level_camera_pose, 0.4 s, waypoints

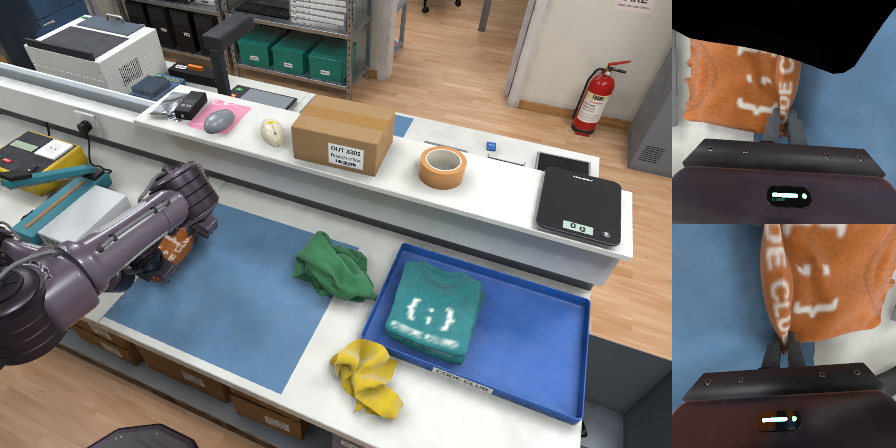R -408 952 882, -29 94 19, -85 -35 40, 9. L -464 950 762, -12 87 47, 85 34 -41, 10. Base. Camera 975, -1 72 70, 100 1 0
R398738471471594519415465540009 L384737440488587547585534459010 B500500500

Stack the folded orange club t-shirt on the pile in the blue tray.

R397738471471594519415466540004 L383737441488587547585534459005
